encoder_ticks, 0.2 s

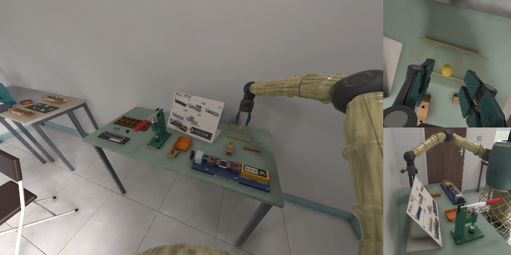R joints 117 20 39 63 -46 -71 40, 960 -222 140, 0 0 -100, -29 -96 0, 52. Torso joints 600. Base. Camera 137 14 626, 81 13 -57, 16 -99 0
3379,2274,2488,2760,1529,1245,2499,52,600,0,0,2048

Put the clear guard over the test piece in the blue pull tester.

3374,2276,2482,2769,1526,1265,2503,44,600,0,0,2048
